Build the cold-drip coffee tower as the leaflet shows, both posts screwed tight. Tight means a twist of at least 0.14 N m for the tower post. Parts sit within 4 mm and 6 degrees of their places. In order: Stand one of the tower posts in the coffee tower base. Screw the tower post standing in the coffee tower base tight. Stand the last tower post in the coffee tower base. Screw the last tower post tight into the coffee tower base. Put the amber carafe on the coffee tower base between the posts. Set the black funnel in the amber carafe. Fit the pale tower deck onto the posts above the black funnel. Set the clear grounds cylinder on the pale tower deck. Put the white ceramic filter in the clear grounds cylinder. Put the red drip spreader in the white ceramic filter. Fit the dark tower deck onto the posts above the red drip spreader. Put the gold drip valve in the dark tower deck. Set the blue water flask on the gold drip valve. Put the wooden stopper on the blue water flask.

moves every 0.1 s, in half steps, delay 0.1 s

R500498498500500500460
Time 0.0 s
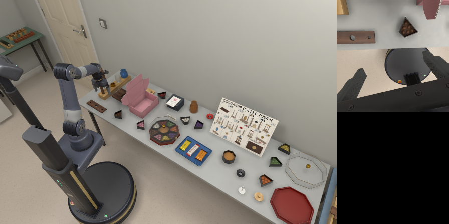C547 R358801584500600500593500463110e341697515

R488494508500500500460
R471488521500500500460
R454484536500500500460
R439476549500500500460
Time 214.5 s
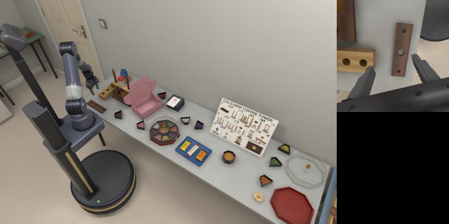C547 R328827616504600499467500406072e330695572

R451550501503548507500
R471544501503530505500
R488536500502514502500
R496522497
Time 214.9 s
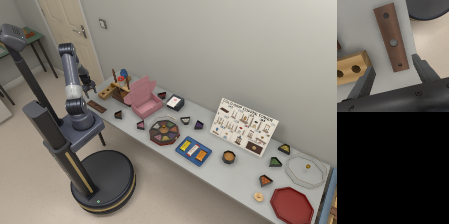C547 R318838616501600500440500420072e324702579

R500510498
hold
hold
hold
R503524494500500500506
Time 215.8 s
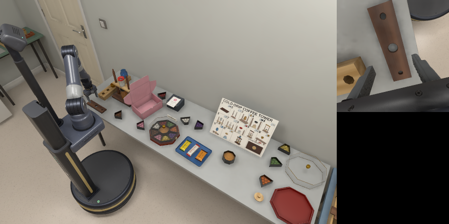C547 R319850615501600499440500420072e323711587

R505574493502500500500
R503554496
R502536498
R500516500
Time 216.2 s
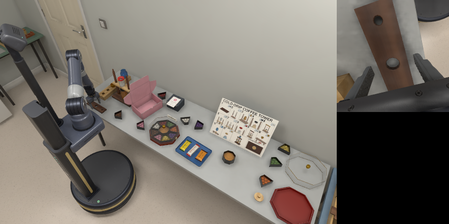C547 R320867613500600500440500420078e322725596

R501504496
hold
hold
R500498500500500500471
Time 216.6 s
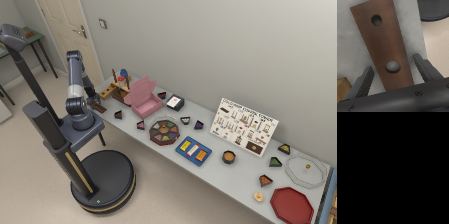C547 R320869613500600500440500420078e322727597

hold
hold
hold
hold
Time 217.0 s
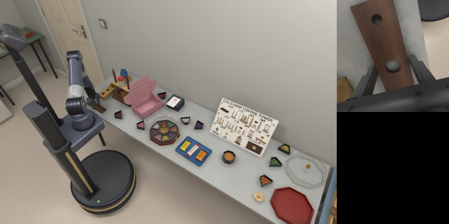C547 R320869614501600500440500420058e322727597

hold
R502494498
R502472498
R500444498
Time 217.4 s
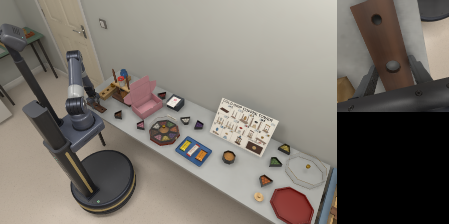C547 R320868614501600500440500420058e322727597

R500416498
R501400496
R504392499
R508392502
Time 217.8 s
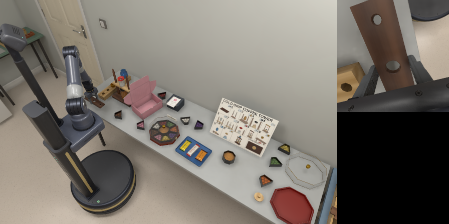C547 R320850613500600500440500420058e323713588

R519396506
R530404512
R545408521
R556412525
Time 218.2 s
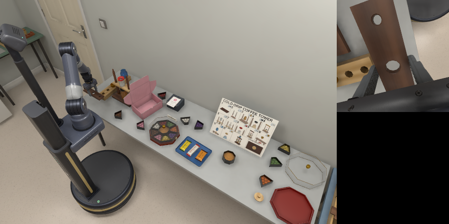C547 R325827616500600500440500420058e328697574

R562416526
R566414529
R568416529
R566418529
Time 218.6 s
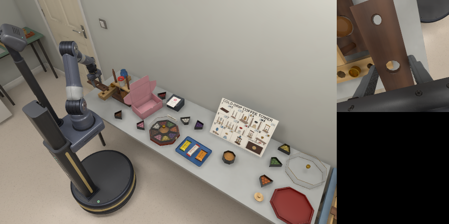C547 R339809622500600500440500420058e335690564

R566416529
R564420529
R558428526
R547440521
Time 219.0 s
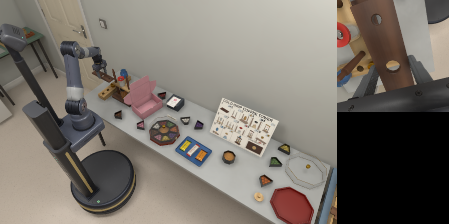C547 R352792629500600500440500420058e340687559

R534456515
R523470509
R512484502
hold
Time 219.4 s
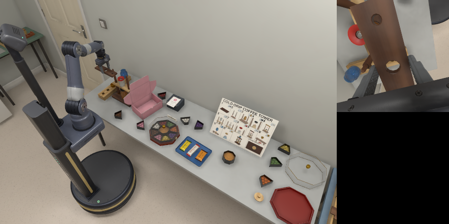C547 R359783632500600500440500420058e342687558

R500498498
hold
R504498499
R526500505
R551502510
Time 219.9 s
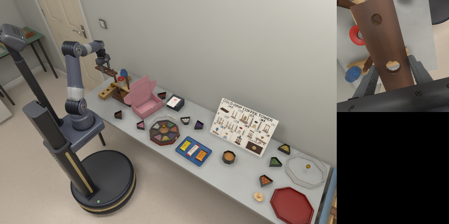C547 R360783632500600500440500420058e343687558

R576504517
R590506520
R584510518
R571514514
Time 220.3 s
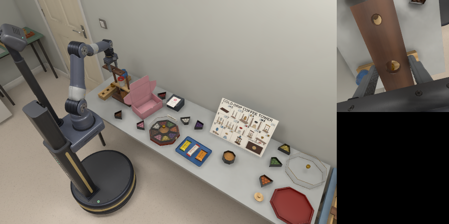C547 R376785636500600500440500420058e349690563

R541524508
R514532501
R502530498
R500522498
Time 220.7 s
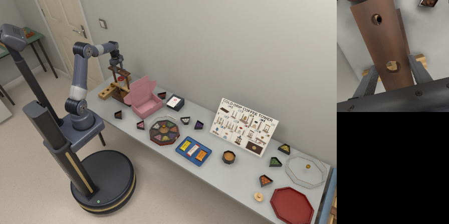C547 R384791638500600500440500420058e354695567

R498518498
R499516496
hold
R500500498
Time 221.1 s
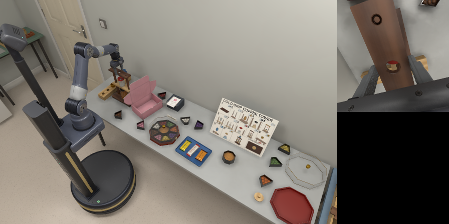C547 R384795638500600500440500420058e355696569

hold
hold
R500508498
R501518496
R501522496
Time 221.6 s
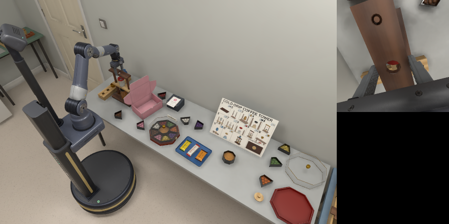C547 R384796638500600500440500420058e355696569

R500516498
R500510498
hold
hold
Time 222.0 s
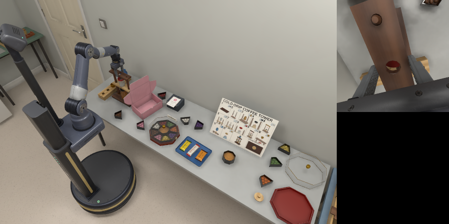C547 R384799638500600500440500420058e356697571

R500506498500500500514
hold
hold
hold
R499484496
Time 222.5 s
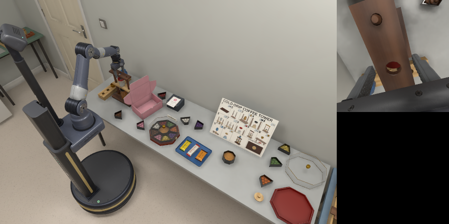C547 R384800638500600500440500420072e356698571

R501462496500496500500
R501448494500486500500
R502448492500468500500
R502458488500450500500
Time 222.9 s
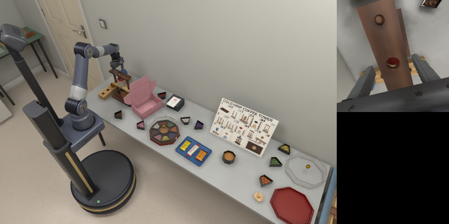C547 R384794638500600500443500418072e355696568

R503476484500438500500
R503484482500430500500
R503486484500428500500
R503486484500426500500
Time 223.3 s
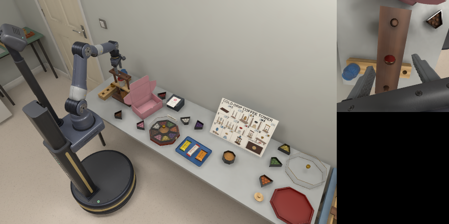C547 R385787635500600500484500401072e354693565

R503488482500426500500
R503488482498426500500
R503486484498426500500
R503486486500432500500
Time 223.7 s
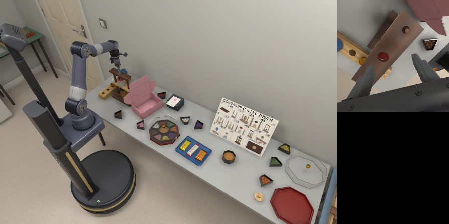C547 R385785632500600500538500407072e354691562

R503488486500442500500
R502492488500454500500
R502494490500466500500
R501496494500482500500
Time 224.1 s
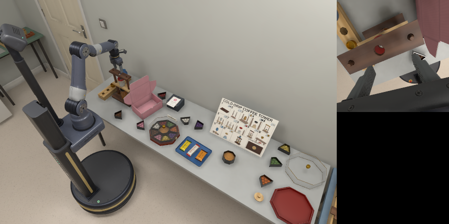C547 R386782630500600500574500433072e353689559

R501498496500492500500
R500498498500498500500
hold
hold
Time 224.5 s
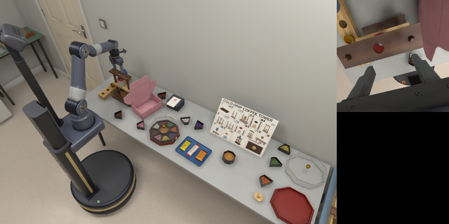C547 R386782629500600500580500440072e353689559

B501504500
B504513501
B508526502
B513539503
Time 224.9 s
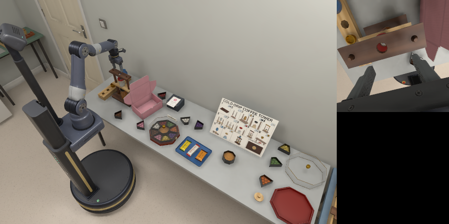C547 R384782632500600500580500440072e352689561

B516549504
B518555505
R498500500 B519558505
B518557504
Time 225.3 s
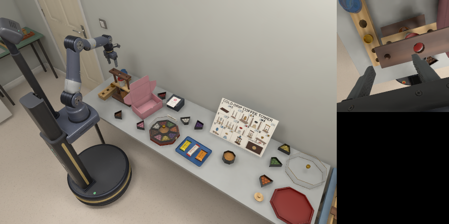C547 R369782652500600500580500441072e339689578

B516551504
B514543503
B511533503
B507520502
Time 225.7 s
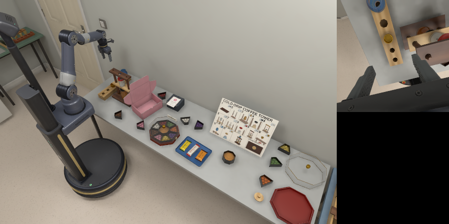C547 R355782671501600500581499441072e325689598

hold
hold
hold
hold
